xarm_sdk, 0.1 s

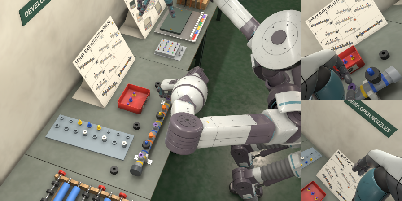R 682 -194 501, 0 0 -100, 100 0 0, 119, tips 21 -14 152, 30 130 154, 6 130 155. L 595 -78 78, 6 -2 -100, -97 25 -6, 6, tips 24 -39 133, 26 -77 136, 9 -54 80. Base. Camera 606 1161 1398, 4 -68 -73, -99 -10 4
right.set_servo_cartesian([682.1, -194.3, 500.8, -179.9, 0.0, 90.0])
right.set_gripper_position(850)
right.move_thumb(21.3, -13.6, 151.9)
right.move_index(29.9, 129.6, 153.6)
right.move_middle(5.7, 130.3, 154.5)
left.set_servo_cartesian([594.8, -77.6, 77.7, -176.4, -0.3, -104.3])
left.set_gripper_position(41)
left.move_thumb(24.0, -39.1, 133.1)
left.move_index(26.2, -76.6, 136.0)
left.move_middle(9.0, -53.7, 79.7)
base.move(0.0, 0.0, 0.0)

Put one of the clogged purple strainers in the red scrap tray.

right.set_servo_cartesian([681.7, -194.5, 501.0, -179.9, 0.0, 90.0])
right.move_thumb(21.2, -13.5, 151.9)
right.move_index(30.0, 129.5, 153.6)
left.set_servo_cartesian([594.0, -77.2, 80.6, -176.3, -0.3, -104.4])
left.set_gripper_position(0)
left.move_thumb(24.1, -44.0, 131.0)
left.move_index(27.2, -69.7, 132.9)
left.move_middle(8.9, -55.8, 79.0)
base.move(-0.1, -0.2, 0.0)
